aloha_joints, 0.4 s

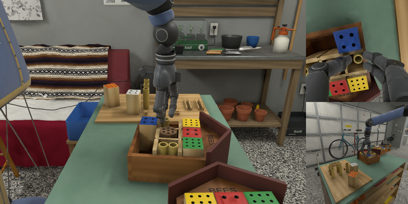R joints 116 36 -122 105 -67 16 88, 767 -211 964, 0 3 -100, 37 93 3, 27, tips 0 -24 176, 15 23 177, -15 27 178. Torso joints 661. Base. Camera 719 -958 1319, 1 92 -38, 100 -1 0
[2.029, 0.627, -2.134, 1.835, -1.175, 0.287, 1.544, 0.18, 0.000, -0.024, 0.176, 0.015, 0.023, 0.177, -0.015, 0.027, 0.178, 0.661, 0.000, 0.000, 0.000]

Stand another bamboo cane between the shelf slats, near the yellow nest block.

[2.035, 0.628, -2.132, 1.834, -1.180, 0.292, 1.542, 0.21, 0.000, -0.028, 0.177, 0.015, 0.027, 0.178, -0.015, 0.027, 0.178, 0.661, 0.000, 0.000, 0.000]
